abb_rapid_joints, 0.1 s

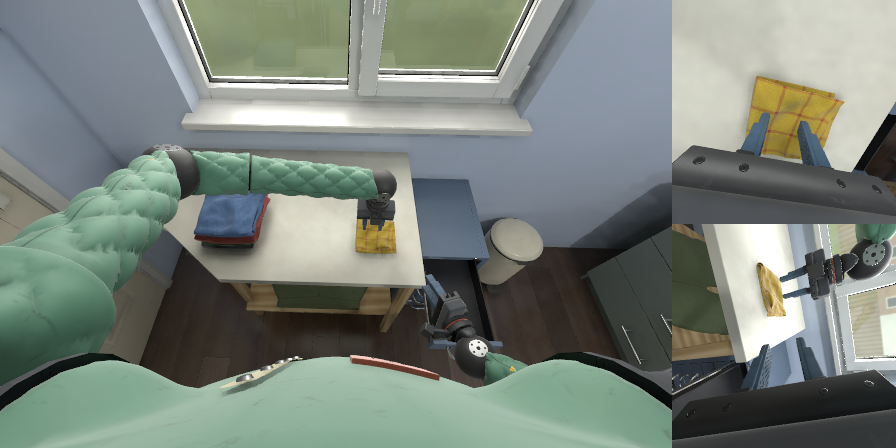R joints -34 50 -28 127 -67 -30 9, 415 -259 873, 92 26 -30, 31 1 95, 35. L joints 62 15 -100 91 61 -74 79, 636 -125 822, 0 0 -100, -6 -100 0, 40. Torso joints 892. Base. Head 0 57. Camera 131 -6 1637, 53 0 -85, 0 -100 0
T_ROB_R: MoveAbsJ [-34.1,49.7,-27.5,127.4,-67.2,-30.1,9.1], vmax, fine, tool0;
T_ROB_R: g_MoveTo 34.9;
T_ROB_L: MoveAbsJ [62.0,15.0,-100.4,91.2,61.1,-74.2,79.2], vmax, fine, tool0;
T_ROB_L: g_MoveTo 40.0;
Set_torso [892.3];
Set_base [0.0,0.0,0.0];
Set_head [-0.1,57.3];

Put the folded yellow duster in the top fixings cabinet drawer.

T_ROB_R: MoveAbsJ [-35.8,41.5,-29.3,125.7,-75.1,-34.2,9.9], vmax, fine, tool0;
T_ROB_L: MoveAbsJ [61.7,14.7,-100.4,90.3,61.0,-73.8,78.7], vmax, fine, tool0;
Set_base [-0.1,0.2,0.0];
Set_head [0.0,57.3];
